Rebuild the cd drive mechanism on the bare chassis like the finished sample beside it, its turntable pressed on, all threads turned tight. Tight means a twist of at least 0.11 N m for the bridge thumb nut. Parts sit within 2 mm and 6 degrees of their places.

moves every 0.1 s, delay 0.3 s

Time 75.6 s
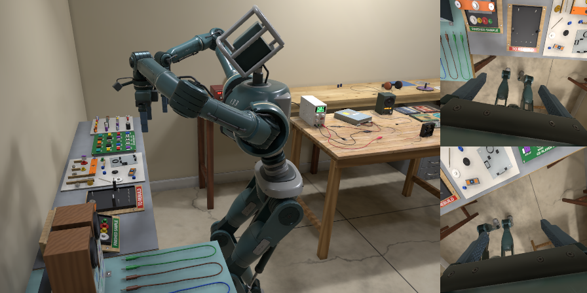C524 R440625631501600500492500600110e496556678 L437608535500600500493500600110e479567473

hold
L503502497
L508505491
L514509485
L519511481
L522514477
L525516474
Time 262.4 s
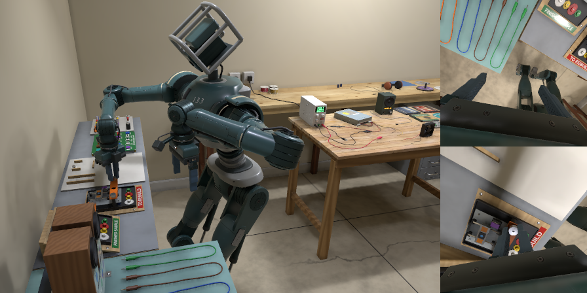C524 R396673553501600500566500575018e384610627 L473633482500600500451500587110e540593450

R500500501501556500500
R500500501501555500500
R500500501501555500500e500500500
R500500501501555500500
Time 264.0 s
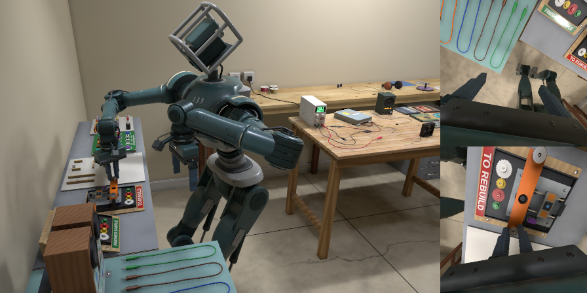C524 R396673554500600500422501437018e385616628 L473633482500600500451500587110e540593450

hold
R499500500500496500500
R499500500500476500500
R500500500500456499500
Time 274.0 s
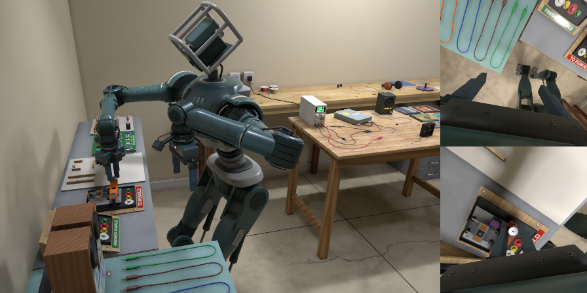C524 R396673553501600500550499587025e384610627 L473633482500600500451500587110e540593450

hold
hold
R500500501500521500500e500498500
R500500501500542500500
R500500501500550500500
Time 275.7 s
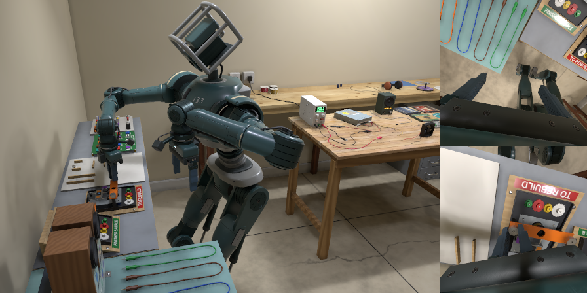C524 R396673553501600500556499417019e384613627 L473633482500600500451500587110e540593450

R500500500500511500500
hold
hold
R500500501500523500500e500498500
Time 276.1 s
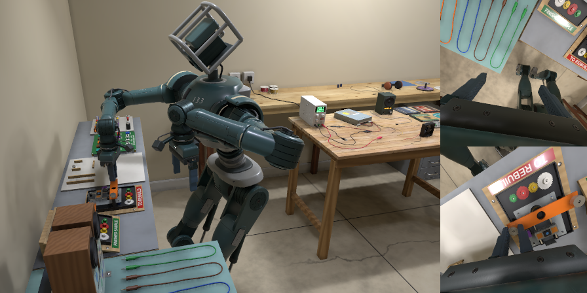C524 R396673553501600500497500400019e384615627 L473633482500600500451500587110e540593450

R500500501500542500500
R500500500501531500500
R500500500501512500500
hold
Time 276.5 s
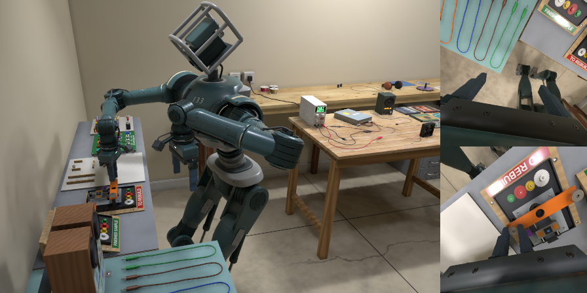C524 R396673553501600500482500402019e384614628 L473633482500600500451500587110e540593450

hold
R500500500500499500510
R500500500500499500508
hold
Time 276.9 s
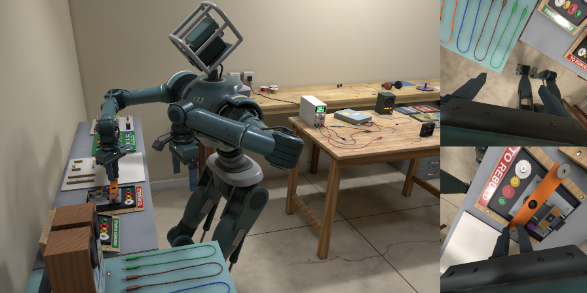C524 R396673553501600501455501411018e384615627 L473633482500600500451500587110e540593450

hold
R500498500
R500491501
R497484503500497500500
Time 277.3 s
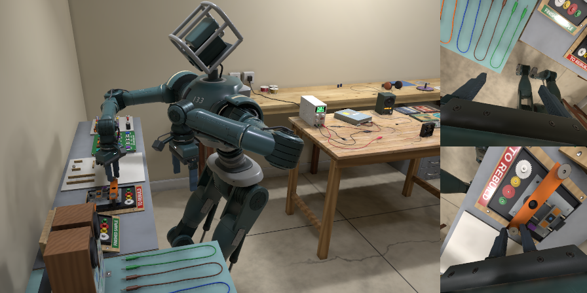C524 R396673554501600501456501410026e384615627 L473633482500600500451500587110e540593450

R487485510500486500500
R477491518501475500494
R469498525502467500500
R466503527502463500500
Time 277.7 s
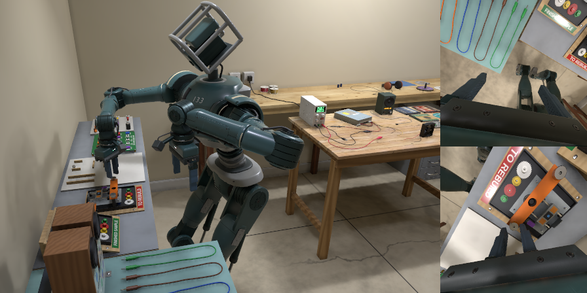C524 R395668555501600500460501408026e384613628 L473633482500600500451500587110e540593450

R465506527502461500500
R465506527502461500500
R464506528502461501500
R464506528502461502500
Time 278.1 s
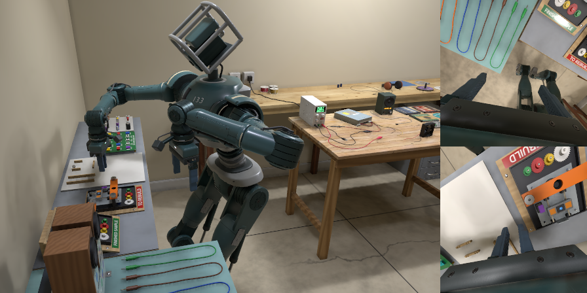C524 R381668565500600503509503400020e385611637 L473633482500600500451500587110e540593450

R465507527502461502500
R466506526502461501500
R466506526502461501500
R466506526501461502500
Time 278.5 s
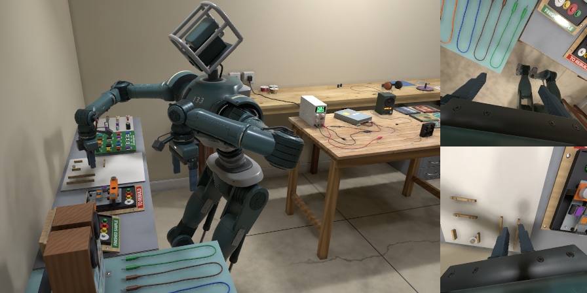C524 R366671577497600504563506422020e387610646 L473633482500600500451500587110e540593450

R466506527500461502500
R466506526500461502500e504497511
R469508524501463502500
R473509522500468502500
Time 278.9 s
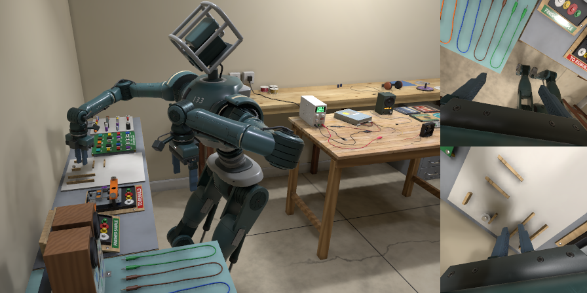C524 R351673589492600503595508470020e389610652 L473633482500600500451500587110e540593450

R483512514500479501500
R492512506500490501500
R498508501
R500504500
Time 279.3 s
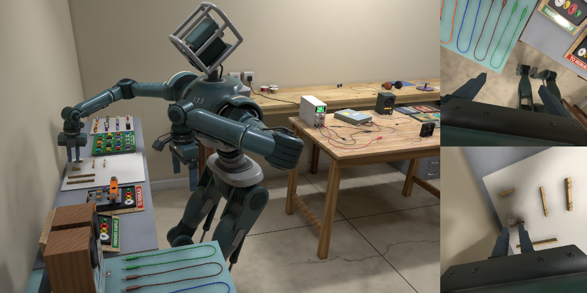C524 R338677599490599498598510519020e391610657 L473633482500600500451500587110e540593450

R500501500
hold
hold
hold
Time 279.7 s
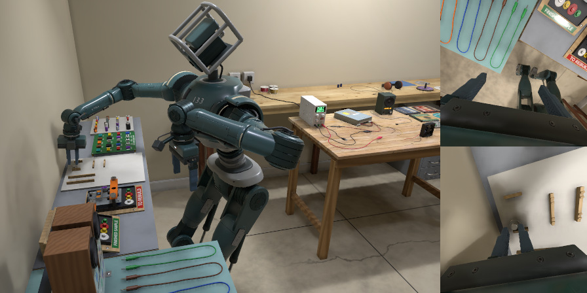C524 R337680600489599497596511524020e391611657 L473633482500600500451500587110e540593450

hold
R500503500e500506500 Le499506500
R500507500
R501508500
R500506500
R500505500
R500503500
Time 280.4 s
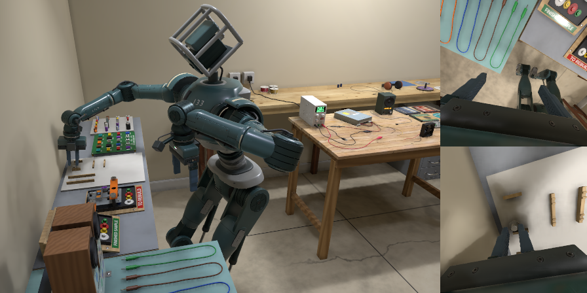C524 R337682600489599497596511524020e391613657 L473633482500600500451500587110e540595450

hold
hold
R500500500500500500489
hold
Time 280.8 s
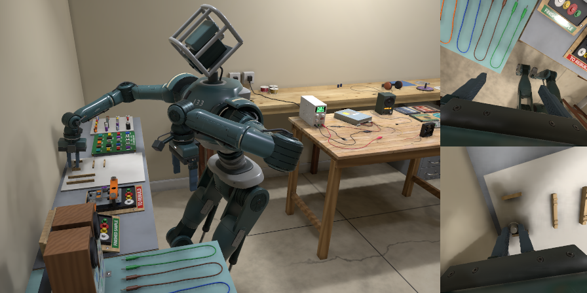C524 R337684600489599497596511524020e391614656 L473633482500600500451500587110e540594450

hold
hold
hold
hold
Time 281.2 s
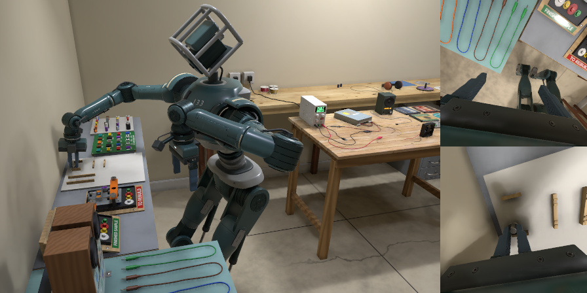C524 R337684600489599497596511524013e391614657 L473633482500600500451500587110e540595450

R500491499
R503483497
R512481488500500499500
R523485478
R534488467501500498500
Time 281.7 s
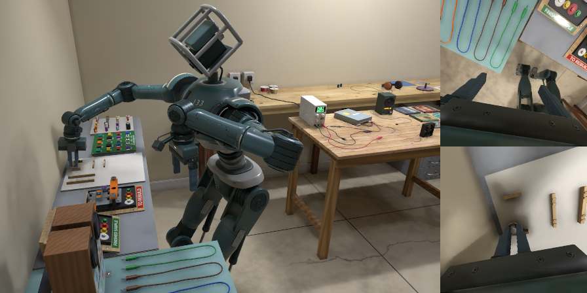C524 R337681599489599497596511524013e391613657 L473633482500600500451500587110e540595450

R541490459501500497500
R544491456
R545492456500500498500
R545492456501500497500e490496470
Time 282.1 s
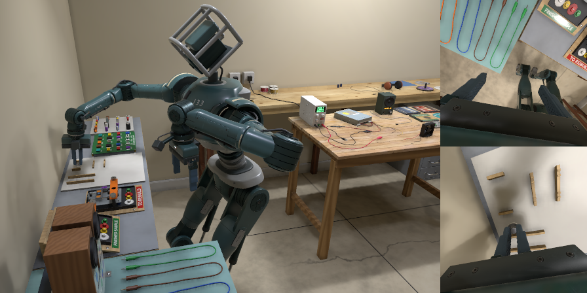C524 R349675588491600498597509524013e390611655 L473633482500600500451500587110e540595450

R545492456501500497500
R545491456501500497500
R545491457500500497500
R545493457500500497500
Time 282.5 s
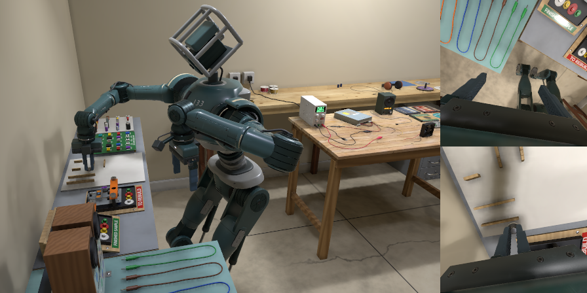C524 R368671569495600500597505524013e386611644 L473633482500600500451500587110e540595450

R543494458
R538497463500500498500
R530501470500500498500
R519506482
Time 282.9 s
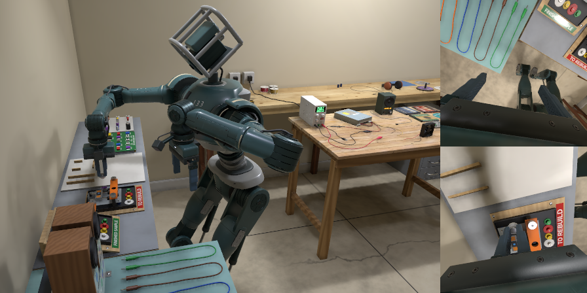C524 R388668550499600500597501524013e383610627 L473633482500600500451500587110e539595450

R510509491
R503507497
hold
hold
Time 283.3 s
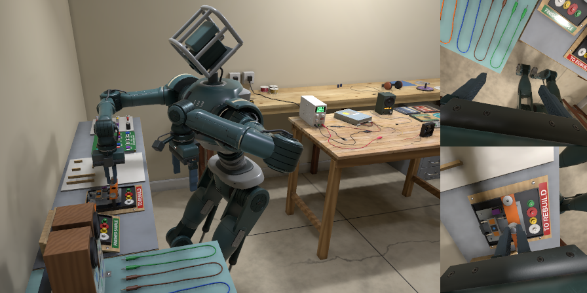C524 R399669539500600501597499524013e384611612 L473633482500600500451500587110e539595450

hold
R500500500
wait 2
R500501500
hold
R500503500
R500504500
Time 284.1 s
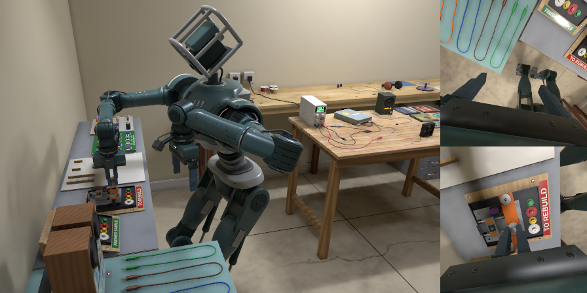C524 R400670539500600500597499524013e384612612 L473633482500600500451500587110e540595450

R500505500
R500506499
R500505500
hold
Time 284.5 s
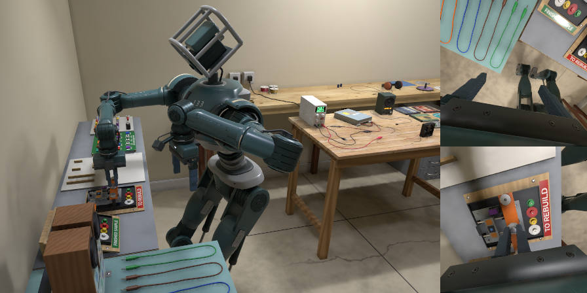C524 R400671538500600500597499524013e385613612 L473633482500600500451500587110e540595450

R500500500
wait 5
R500500500500500500510
R500500500500500500506
hold
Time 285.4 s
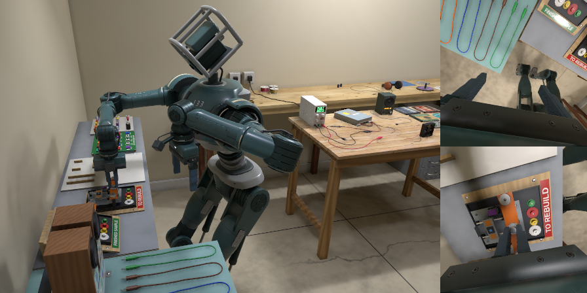C524 R400673538500600501597499524013e385614611 L473633482500600500451500587110e540595450

hold
R500497500500499500500
R501489500500496500500
R502481501500490500500
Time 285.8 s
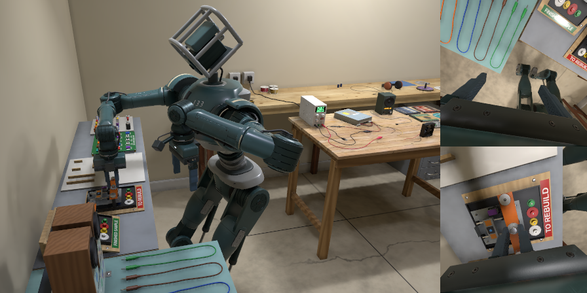C524 R400673538500600501597499524019e385614611 L473633482500600500451500587110e539595450

R504479503500479500500
R505480504500469500540
R506482505501465500540
R506483505500464500540
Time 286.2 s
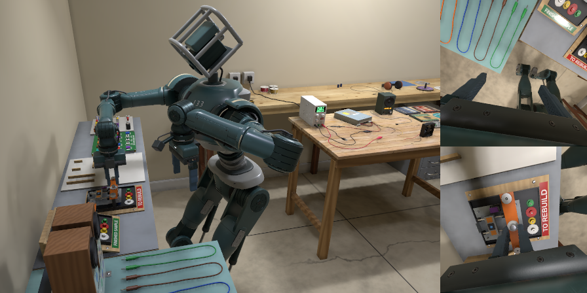C524 R400668539500600501595499531019e384611612 L473633482500600500451500587110e539595450

R507484505500464499540
R506484504500464500540
R507484504500464500540
R507484505501464500540
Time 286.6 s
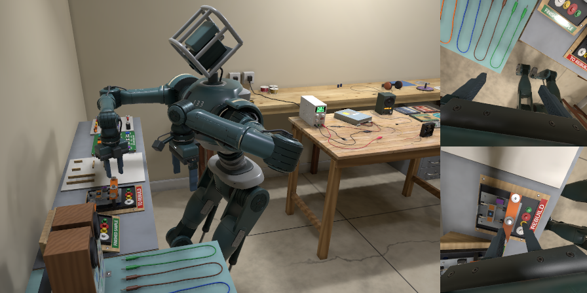C524 R403660541500600500568500573041e384607613 L473633482500600500451500587110e539595450

R506484505501464500532
R506486504500466499500
R505492504500471499500
R503497503500480500500
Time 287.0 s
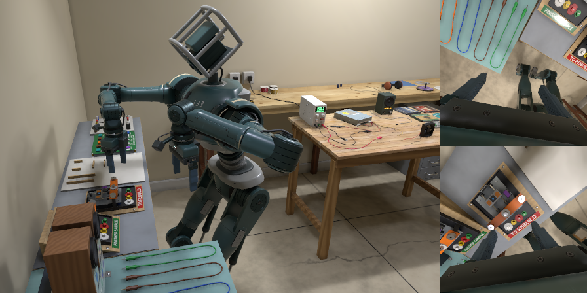C524 R406653543500600500520500598077e384604614 L473633482500600500451500587110e540595450

R501499501500490500500
hold
hold
hold
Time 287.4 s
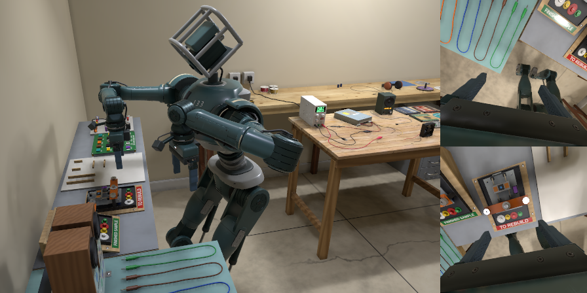C524 R408649544500600500478500597100e384603615 L473633482500600500451500587110e540595450

hold
hold
hold
hold
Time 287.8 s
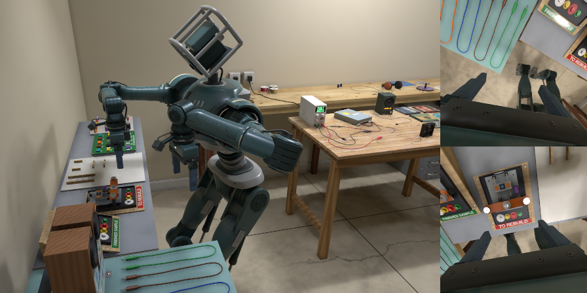C524 R408649544501600500475500597100e384603615 L473633482500600500451500587110e540595450

hold
hold
hold
hold
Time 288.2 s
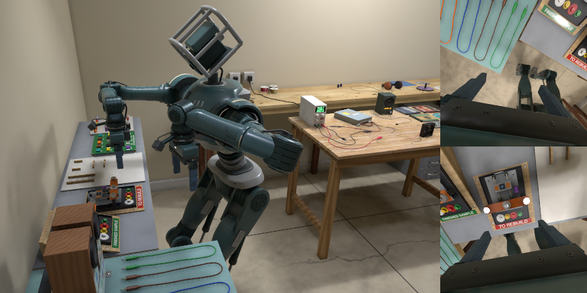C524 R408649544501600500475500597100e384603615 L473633482500600500451500587110e540595450

done
